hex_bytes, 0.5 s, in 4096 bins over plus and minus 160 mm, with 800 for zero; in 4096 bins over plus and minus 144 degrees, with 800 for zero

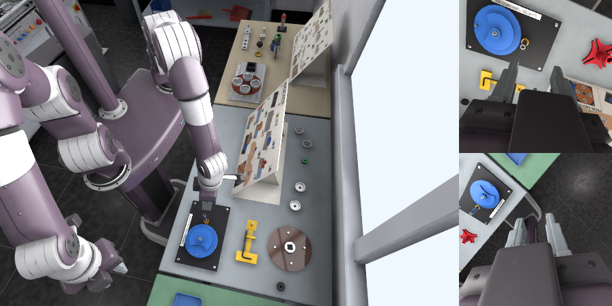R -280 612 83, 1 100 0, -75 0 -66, 33. L -95 765 325, -15 99 0, 6 1 100, 52. Base. Camera 1737, -3 84 55, 100 3 0

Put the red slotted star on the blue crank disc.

800800800800800800A717CDB848A482979E5D7731800800800
